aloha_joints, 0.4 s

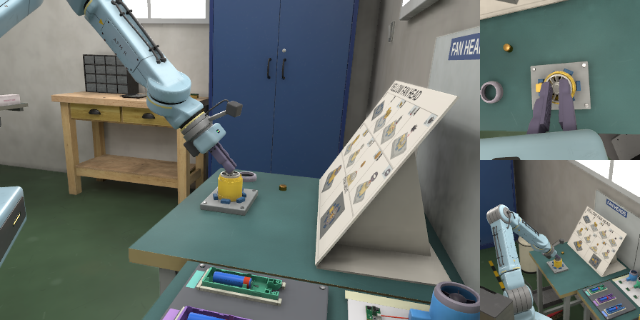R joints -56 48 -47 118 -5 -3 -118, 587 105 85, 59 -30 -75, -45 -89 0, 11. Torso joints 500. Base. Camera 378 -584 298, 31 91 -27, 95 -31 3
[-0.970, 0.838, -0.819, 2.068, -0.093, -0.050, -2.063, 0.16, 0.500, 0.000, 0.000, 0.000]

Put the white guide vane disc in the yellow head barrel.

[-0.966, 0.850, -0.814, 2.067, -0.088, -0.062, -2.055, 0.11, 0.500, 0.000, 0.000, 0.000]
